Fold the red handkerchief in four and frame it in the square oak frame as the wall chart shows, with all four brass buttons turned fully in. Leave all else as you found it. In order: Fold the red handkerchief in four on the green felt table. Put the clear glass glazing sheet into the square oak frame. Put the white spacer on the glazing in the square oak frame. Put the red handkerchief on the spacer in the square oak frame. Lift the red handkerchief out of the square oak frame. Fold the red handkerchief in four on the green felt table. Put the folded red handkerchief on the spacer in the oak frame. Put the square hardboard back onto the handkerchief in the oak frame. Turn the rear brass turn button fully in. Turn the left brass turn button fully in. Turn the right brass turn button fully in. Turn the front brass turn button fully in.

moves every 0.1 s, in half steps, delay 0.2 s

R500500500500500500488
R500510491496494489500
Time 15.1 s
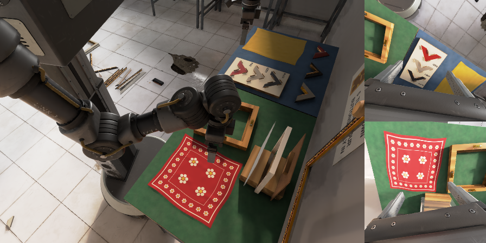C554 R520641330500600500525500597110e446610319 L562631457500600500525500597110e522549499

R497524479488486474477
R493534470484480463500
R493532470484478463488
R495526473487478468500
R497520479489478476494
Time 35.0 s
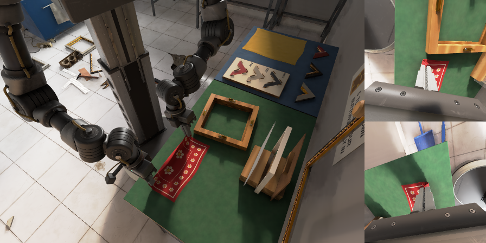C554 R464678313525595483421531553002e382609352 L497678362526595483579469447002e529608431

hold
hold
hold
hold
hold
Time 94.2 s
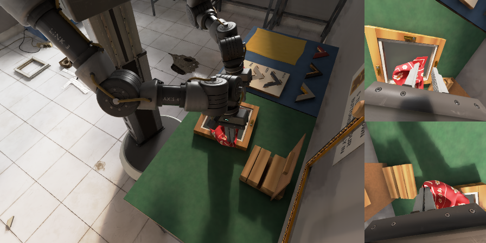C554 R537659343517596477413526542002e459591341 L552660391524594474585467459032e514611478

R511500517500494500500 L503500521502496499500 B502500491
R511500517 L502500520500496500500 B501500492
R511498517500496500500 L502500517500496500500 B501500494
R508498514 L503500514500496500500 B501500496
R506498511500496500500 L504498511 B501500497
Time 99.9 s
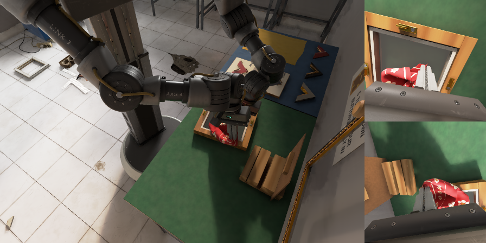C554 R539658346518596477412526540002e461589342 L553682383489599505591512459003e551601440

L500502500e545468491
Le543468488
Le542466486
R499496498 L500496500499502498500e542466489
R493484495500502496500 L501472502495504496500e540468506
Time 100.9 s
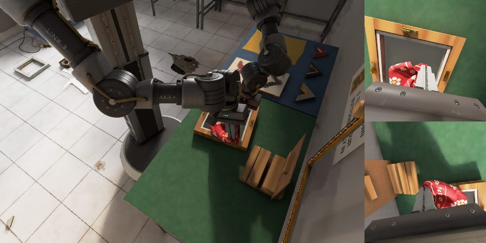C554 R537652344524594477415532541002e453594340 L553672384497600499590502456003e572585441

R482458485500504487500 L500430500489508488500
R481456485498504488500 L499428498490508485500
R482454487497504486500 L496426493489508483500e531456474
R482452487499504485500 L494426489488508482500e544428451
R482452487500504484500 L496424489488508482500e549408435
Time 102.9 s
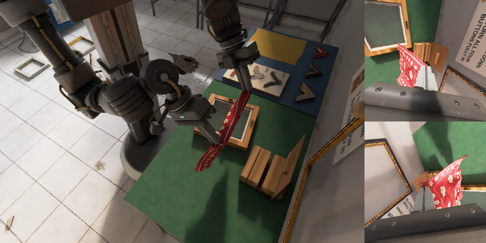C554 R517614313561573469443567548002e429608350 L545614358539582458563443447002e563518380

R473498421499502494500 L479498420494504494500
R476496422499502494500 L479498420494502494500
R479496423501502493500e476490461 L482498421494502494500
R480498429 L483498427495504496500
R485498456 L489498456
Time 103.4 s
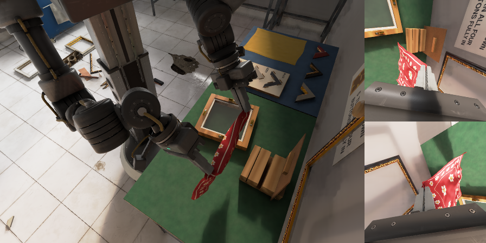C554 R511614293564570468448570549002e422606337 L540614337542578453558437448002e553517373

R493498483499502498500 L495498482497502499500
hold
hold
hold
hold
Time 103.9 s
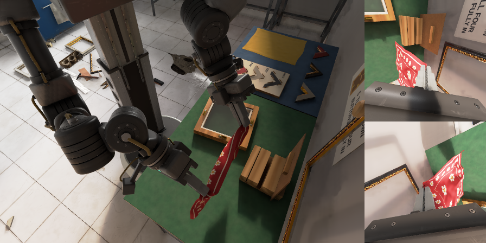C554 R509614285565569468450571550002e420605335 L538614329542576451556435448002e552518372

R499502498
R499502498
L500500500
hold
hold
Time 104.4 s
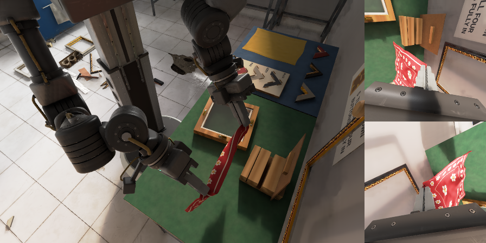C554 R509614285565569468450571550002e420605335 L538614329542576451556435448002e552518372

hold
hold
hold
hold
hold
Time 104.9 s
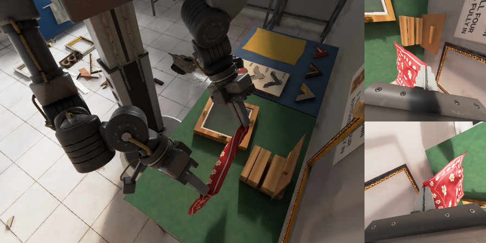C554 R509614285565569468450571550002e420605335 L538614329542576451556435448002e552518372

hold
hold
hold
hold
hold
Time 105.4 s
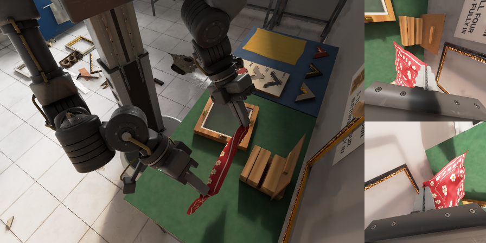C554 R509614285565569468450571550002e420605335 L538614329542576451556435448002e552518372

hold
hold
hold
hold
hold
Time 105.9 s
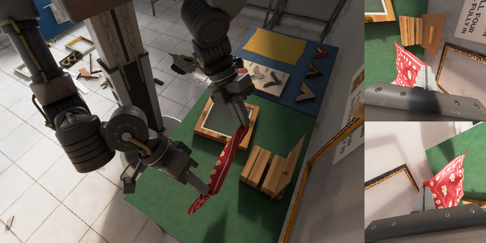C554 R509614285565569468450571550002e420605335 L538614329542576451556435448002e552518372

hold
R529516482501500502500 L518516488501500502500
R557532462502500504500 L537532475
R570542453502500504500 L547542470502500504500e547544531
R561540458502500504500 L542542473503500505500
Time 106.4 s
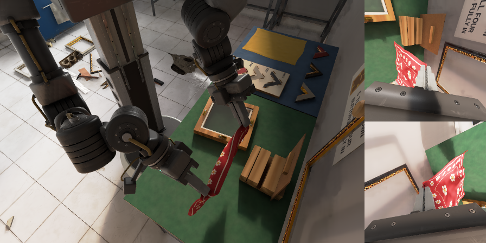C554 R512616283564570469449570550002e422604333 L540616327542577452557436448002e555520374

R538538473502500504500 L525540484503500505500
R512536489502500504500 L507536496502500504500
R492534502502500504500 L494534506502500504500e507534510
R482530510502500504500 L487530509502500504500e511538512
R474526519502502504500 L478526514503500505500e503538510
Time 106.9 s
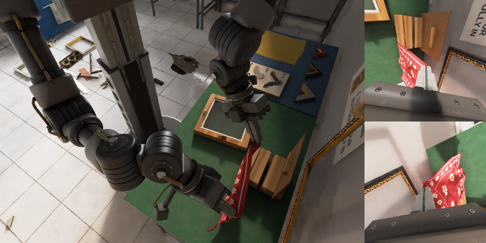C554 R523626276562573471446567551002e425600328 L547626323540579454559439447002e560529378

R466520525502500504500 L472520520e496524500
R455514531502500504500 L463514525502502504500
R448512535502500504500 L458512527502500504500
R447516536502500504500 L456516528503500505500
R450520534502498504500e468518533 L458522527504500507500
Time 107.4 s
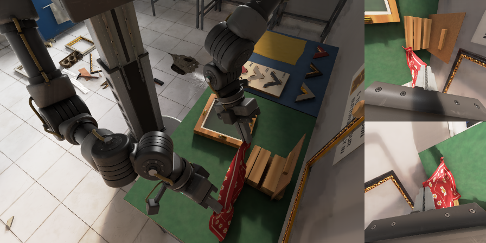C554 R514632282559575471444564553002e418605333 L540631327536582455561443445002e559536379

R454526529502498504500e465516533 L464528526504500507500
R457534530502498504500 L464534526504498507500
R458538527499498503500 L466536525502498508500
R461542528499496503500 L462540526503498510500
R460544526 L462544526501498511500
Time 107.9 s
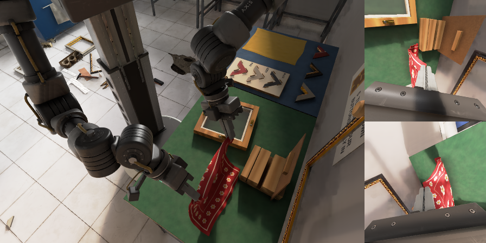C554 R502638290557577473442562553002e407609341 L530638334532585458565448444002e556543379

R462544527499496503500 L463544525501498511500e484534504
R461546528498496505500 L464546526502496508500
R462546527499498510500 L463544525502496508500
R460548526500500513500 L462548526504498507500
R462546526501500515500 L465546524503498505500
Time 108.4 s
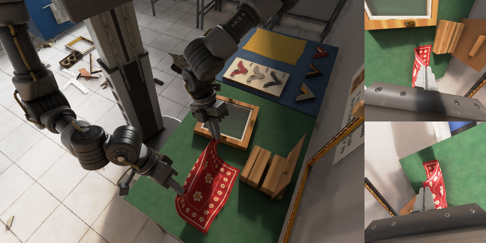C554 R492649297555579474438560550002e395610347 L521649340526588460570454445002e553552380

R461550528502500520500 L465548524502498504500
R461550528502502524500 L465548524502496504500
R462550526503502526500 L467548523502496504500e482554521
R463548525503502526500 L468548524502496504500
R463550525503502526500 L468548524504496503500
